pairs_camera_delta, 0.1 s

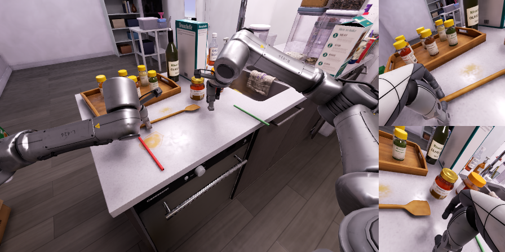R 79 -84 628, -9 78 62, 2 -62 78, 22, tips 15 24 122, 17 78 124, 6 47 80, -11 44 71. L -161 -7 592, 24 64 73, 55 53 -64, 0, tips 18 -39 122, 19 -62 124, 7 -48 72, -11 -45 64. Camera 380, 0 -77 -64

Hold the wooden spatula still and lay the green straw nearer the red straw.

R: position x=+43 y=+5 z=-2 rotation rx=-0.1 ry=+7.8 rz=+4.6 grip=+1 thumb thumb_x=+0 thumb_y=+0 thumb_z=+0 index index_x=+0 index_y=+0 index_z=+0 middle middle_x=+0 middle_y=+0 middle_z=-1 ring ring_x=+0 ring_y=+0 ring_z=+0 | L: position x=+0 y=+0 z=+0 grip=+1 thumb thumb_x=+0 thumb_y=-4 thumb_z=-2 index index_x=+1 index_y=+4 index_z=-2 middle middle_x=+0 middle_y=+0 middle_z=+0 ring ring_x=+0 ring_y=+0 ring_z=+1
